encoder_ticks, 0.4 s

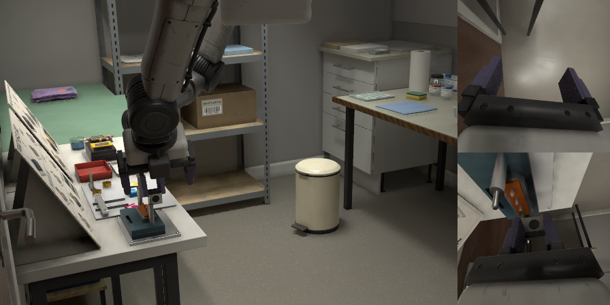R joints 23 23 -75 97 45 -68 -50, 282 1 97, -16 33 -93, -90 -44 0, 31. L joints 15 101 -80 128 -63 15 -87, 181 395 274, 12 -54 -83, -96 -29 5, 94. Torso joints 775. Base. Camera -18 1306 601, 8 -95 -30, -100 -7 -4
2313,2308,1191,3156,2560,1279,1479,31,2223,3198,1139,3504,1335,2219,1059,94,775,0,0,2048

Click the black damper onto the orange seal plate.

2328,2277,1194,3112,2571,1283,1465,0,2224,3198,1139,3504,1336,2220,1058,94,775,0,0,2048
